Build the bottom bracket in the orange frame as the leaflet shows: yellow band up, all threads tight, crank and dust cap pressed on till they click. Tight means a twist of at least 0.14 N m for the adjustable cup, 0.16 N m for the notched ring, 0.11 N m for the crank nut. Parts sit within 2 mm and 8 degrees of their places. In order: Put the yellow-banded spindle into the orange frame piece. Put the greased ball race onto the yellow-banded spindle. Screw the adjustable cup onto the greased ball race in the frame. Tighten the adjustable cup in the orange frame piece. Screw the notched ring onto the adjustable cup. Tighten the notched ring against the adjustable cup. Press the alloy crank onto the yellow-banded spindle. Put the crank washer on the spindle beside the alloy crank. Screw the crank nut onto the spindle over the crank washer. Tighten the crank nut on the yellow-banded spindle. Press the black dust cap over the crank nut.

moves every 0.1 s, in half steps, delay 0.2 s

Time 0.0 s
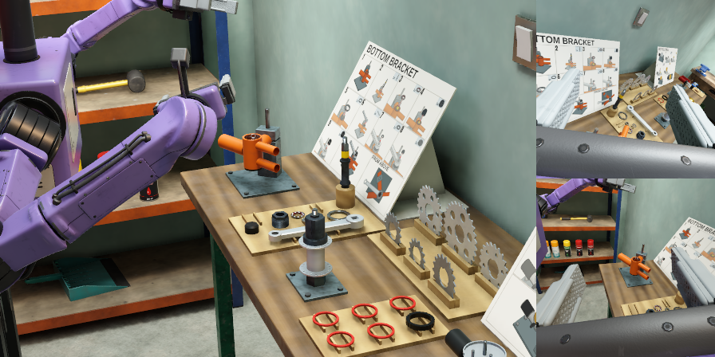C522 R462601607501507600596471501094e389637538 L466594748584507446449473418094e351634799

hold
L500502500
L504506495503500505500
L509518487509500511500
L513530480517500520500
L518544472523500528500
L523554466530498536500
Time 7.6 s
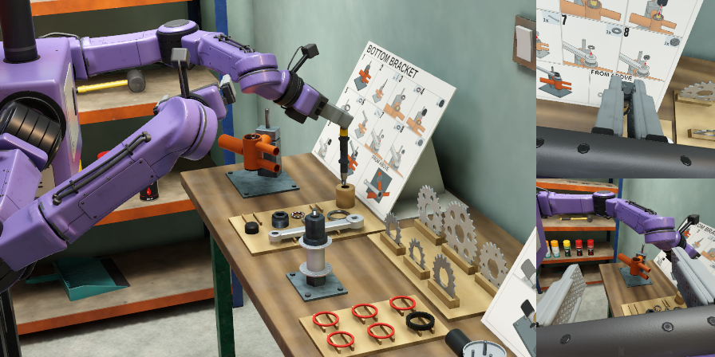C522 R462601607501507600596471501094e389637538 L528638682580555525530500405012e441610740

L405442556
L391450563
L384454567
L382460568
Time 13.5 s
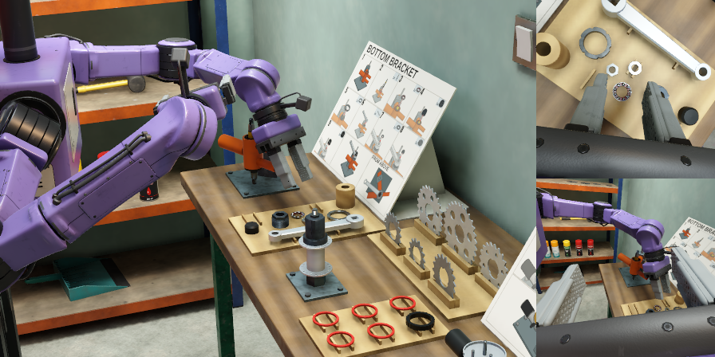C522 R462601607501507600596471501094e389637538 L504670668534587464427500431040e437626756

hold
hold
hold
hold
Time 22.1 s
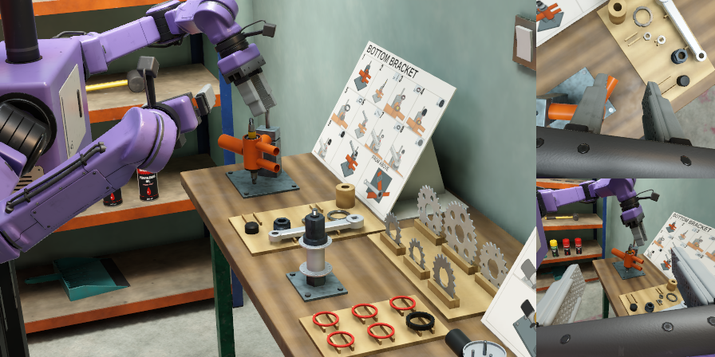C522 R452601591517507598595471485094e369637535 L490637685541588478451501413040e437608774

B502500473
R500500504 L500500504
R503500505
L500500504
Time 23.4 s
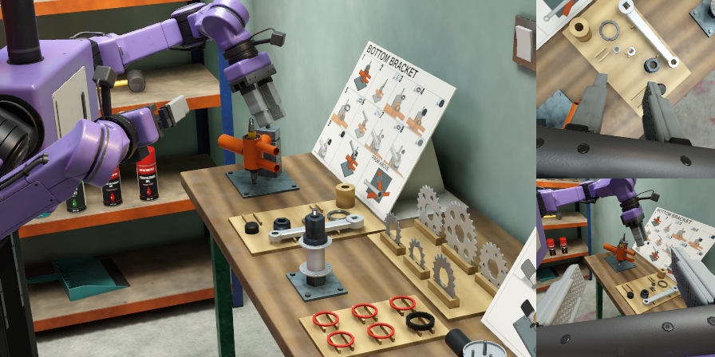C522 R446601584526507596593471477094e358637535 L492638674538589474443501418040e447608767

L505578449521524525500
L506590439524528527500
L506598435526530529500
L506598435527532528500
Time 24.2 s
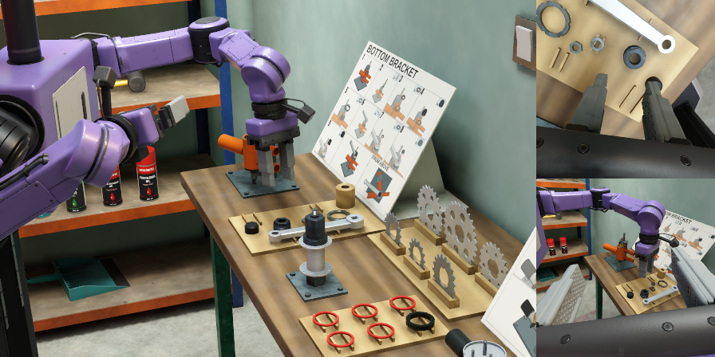C522 R446601584526507596593471477094e358637535 L494666655504600494421500439040e459612736

L503522486
hold
hold
L498500501500500500500
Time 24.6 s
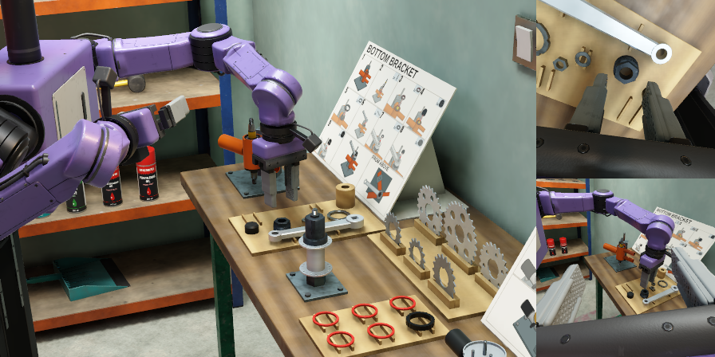C522 R446601584526507596593471477094e358637535 L494671652500600500417500444040e460612729

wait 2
L500508500
L500516500
L500532500
L500542500500498500500
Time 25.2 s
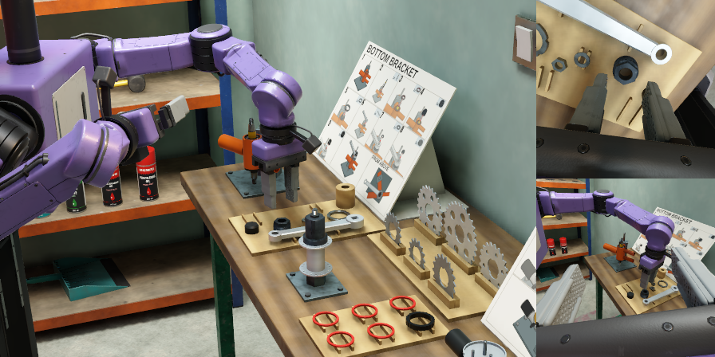C522 R446601584526507596593471477094e358637535 L494673652500600500417500444040e460613729

L500546500
L500542500
L500530500
L500518500
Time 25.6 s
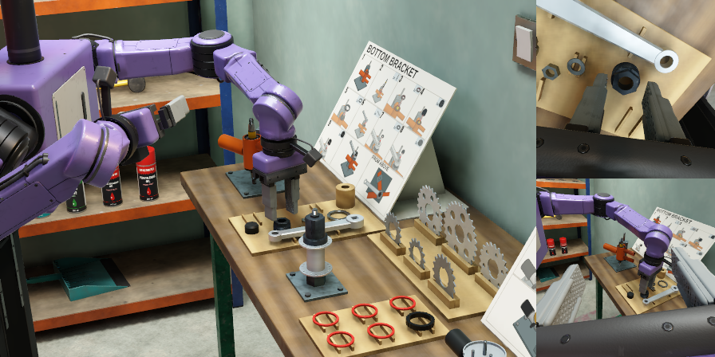C522 R446601584526507596593471477094e358637535 L494679652500600500417500444040e460616729

L500508500
hold
hold
L500500500500500500460
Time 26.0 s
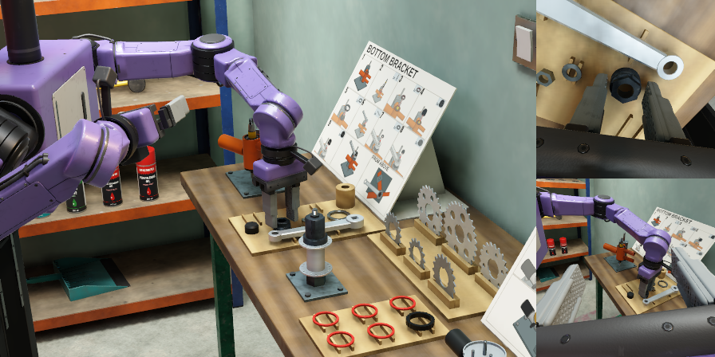C522 R446601584526507596593471477094e358637535 L494682652500600500417500444040e460618728

hold
hold
hold
hold
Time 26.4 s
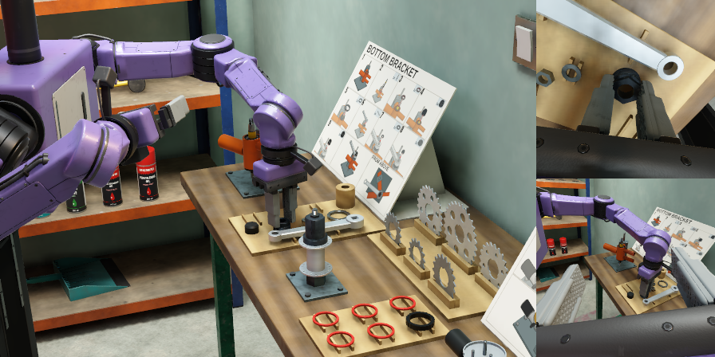C522 R446601584526507596593471477094e358637535 L494682652500600500417500444027e460618728

hold
L500492504500496500500
L498482511500492500500
L494464528500482500500
L488448544500470500500e495482551
L483430563500454500500
L479418578501442502500
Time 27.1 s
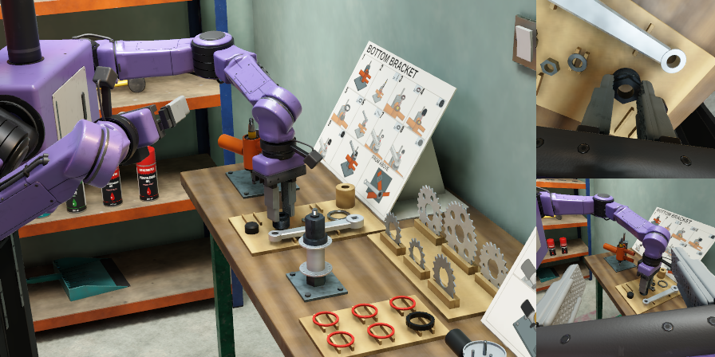C522 R446601584526507596593471477094e358637535 L494679654500600500421500438027e460617730

L478408585501434502500
L478402588501430502500
L477398586501428502500
L477398586501428502500
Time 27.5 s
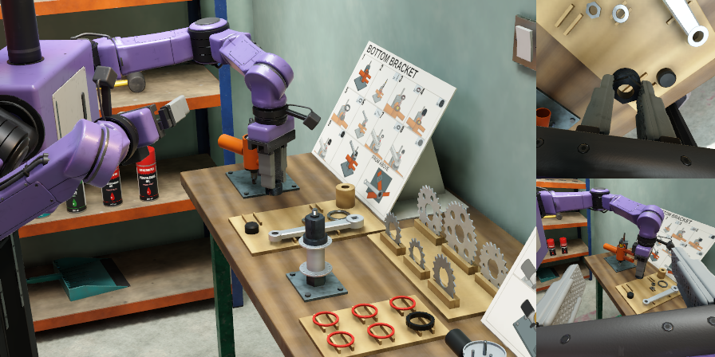C522 R446601584526507596593471477094e358637535 L490663669500600499451500413027e457610747

L475402587501428502500
L476408592501428502500
L474420597501428502500
L473436603501428502500
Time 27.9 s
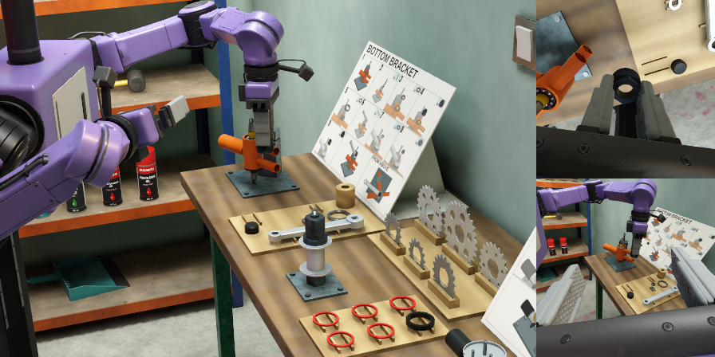C522 R446601584526507596593471477094e358637535 L486646684501600499491499400027e451604759

L473464603501432502500
L475486594501440502500e448516571
L479504575501454502500
L486512552501468502500
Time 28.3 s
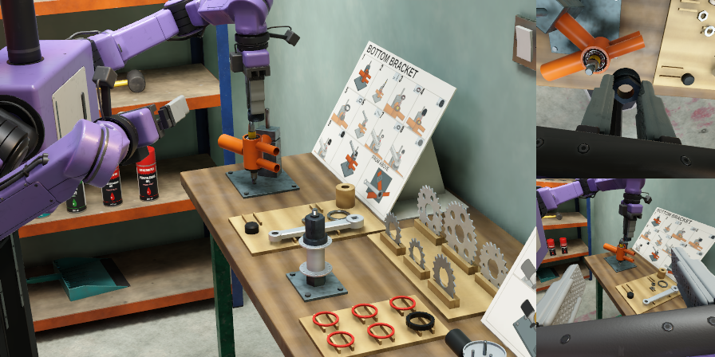C522 R446601584526507596593471477094e358637535 L482638701501600499530499405027e442603772

L492512529501482502500
hold
hold
R500500500
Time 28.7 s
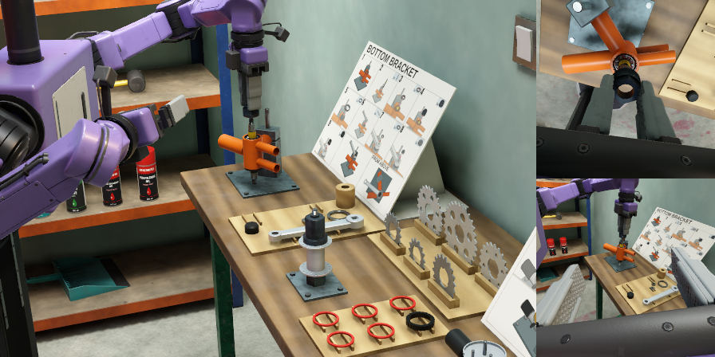C522 R446601584526507596593471477094e358637535 L480640707500600499543500410027e438605777

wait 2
L500502500
L500508500
L500522500
L501534502
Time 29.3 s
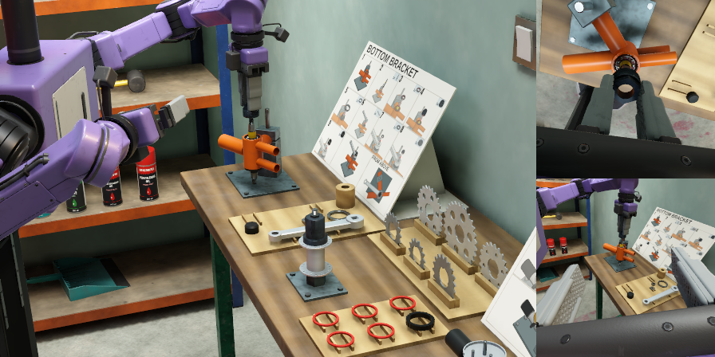C522 R446601584526507596593471477094e358637535 L480640707500600500544500410027e438606777

L499544503500498500500
L498546501
L498536501
L500526500500492500500
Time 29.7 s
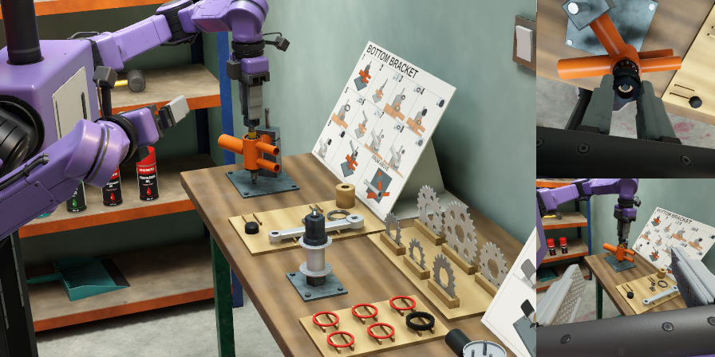C522 R446601584526507596593471477094e358637535 L480646708500600500544500410027e437608778

L500514500500452500500
L500510500500406500500
L500508500500372500500
L500508500500358500500
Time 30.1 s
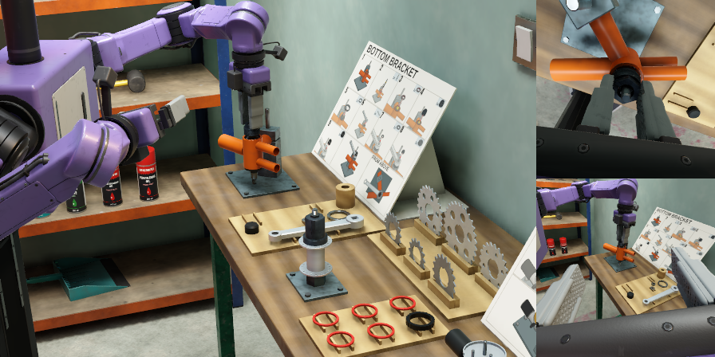C522 R446601584526507596593471477094e358637535 L480651708500600500557500418027e437610779

L500508500500354500500e507526496
L499506498501352502500e508528495
L500506500501352502500
L500508500500360500500
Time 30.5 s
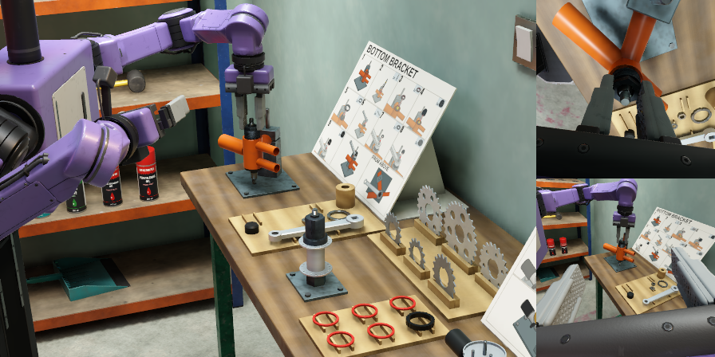C522 R446601584526507596593471477094e358637535 L480652708500600500599500486027e438613779

L500506500500400500500
hold
hold
hold
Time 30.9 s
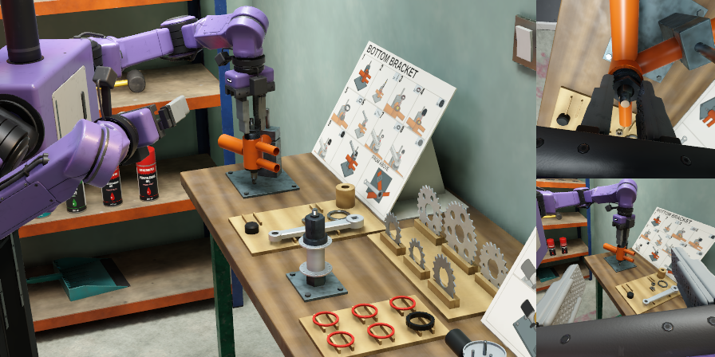C522 R446601584526507596593471477094e358637535 L480653707500600500582500557027e439618778

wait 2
L500504500
L500506500500506500500
L500506500500546500500
L500504500500592500500
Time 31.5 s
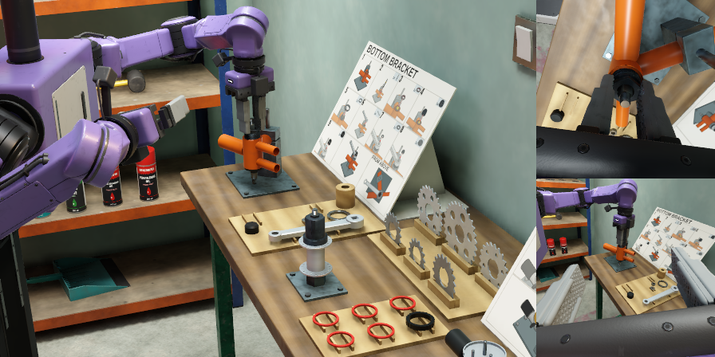C522 R446601584526507596593471477094e358637535 L480653707500600500581500559027e439618778

L501502502500628500500
L501502502500640500500
L501502502500644500500
L500502500500646500500e497486502
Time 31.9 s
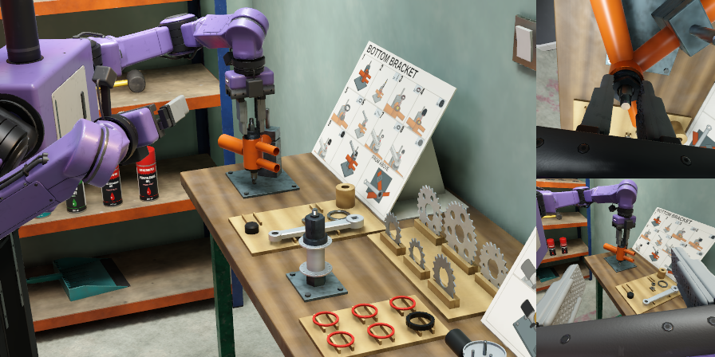C522 R446601584526507596593471477094e358637535 L480654707500600500598500520027e438616778

L500502500500646500500
L500502500500646500500
L500502500500646500500
L498502501500646500500
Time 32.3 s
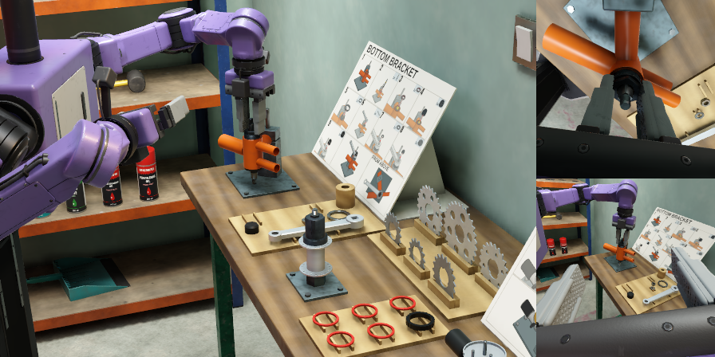C522 R446601584526507596593471477094e358637535 L480654707500600500580500439027e438613779

L499502503500644500500
L499502503500644500500e495490503
L499502503500646500500
L499502503500646500500
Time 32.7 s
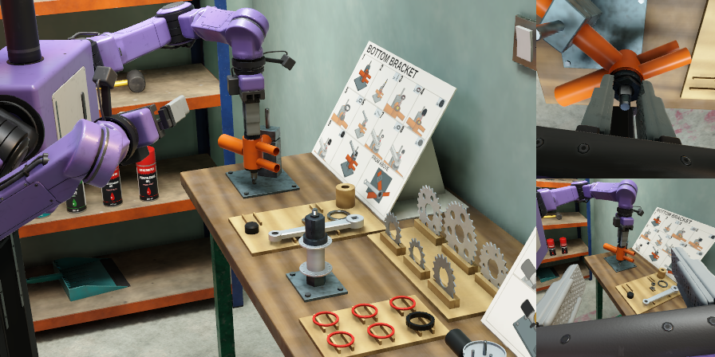C522 R446601584526507596593471477094e358637535 L480654707500600500496500400027e437609779

L499502503500646500500
L499502503500644500500
L499502503500646500500
L499502503500646500500e497490499
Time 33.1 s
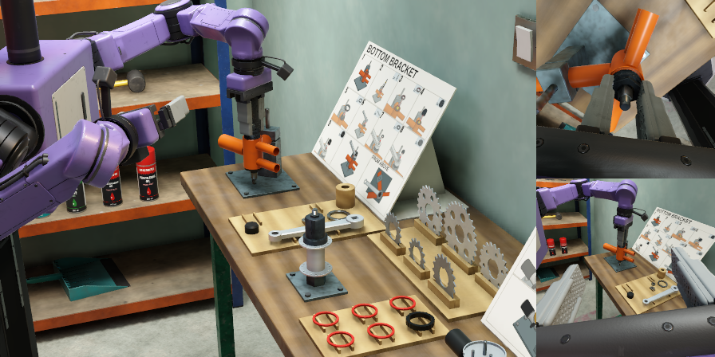C522 R446601584526507596593471477094e358637535 L480654707500600500429500430027e436607779

L499502503500646500500
L501502502500644500500
L501500502500644500500
L501500502500646500500
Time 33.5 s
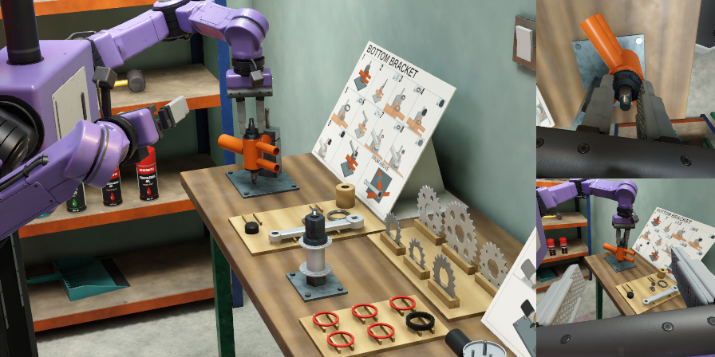C522 R446601584526507596593471477094e358637535 L480654707500600500400500508027e436605779

L502500503500646500500e499490498
L502500503502638499500
L501500502502598499500
hold
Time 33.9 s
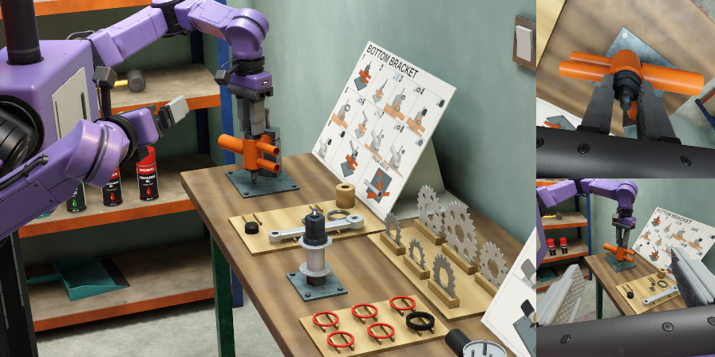C522 R446601584526507596593471477094e359637535 L480654707500600500441500581027e435602779

L501500502500518500500
hold
hold
hold
